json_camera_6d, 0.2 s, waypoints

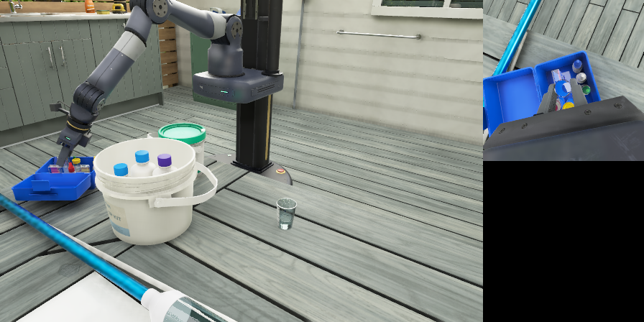R -547 -5 1038, -52 78 35, -5 -43 90, 29. Camera 527, 2 -90 -43
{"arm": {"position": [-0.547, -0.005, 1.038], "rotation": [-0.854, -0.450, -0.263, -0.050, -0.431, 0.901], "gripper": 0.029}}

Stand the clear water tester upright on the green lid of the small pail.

{"arm": {"position": [-0.547, -0.024, 1.028], "rotation": [-0.854, -0.451, -0.261, -0.050, -0.429, 0.902], "gripper": 0.021}}
